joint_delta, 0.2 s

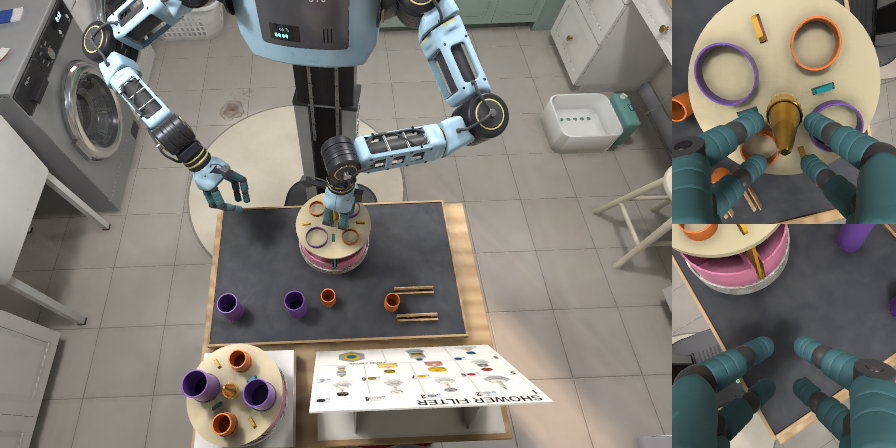R joints 24 61 -49 122 68 -57 68, 403 -138 167, 19 49 -85, 93 -36 0, 14, tips 19 -15 131, 19 15 131, -19 15 131, -19 -15 131. L joints 52 40 -69 111 62 -95 56, 409 123 178, 0 0 -100, -99 16 0, 28, tips 19 22 131, 19 -22 131, -19 -21 131, -19 21 131. Torso joints 881. Base. Camera 886 197 1034, -47 -8 -88, -15 99 -1

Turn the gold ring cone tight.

R501500500501500499501501t500500500i500500500m500501500r500499500 L458496535527474474876499t500500500i500500500m500500500r500500500 B500500500
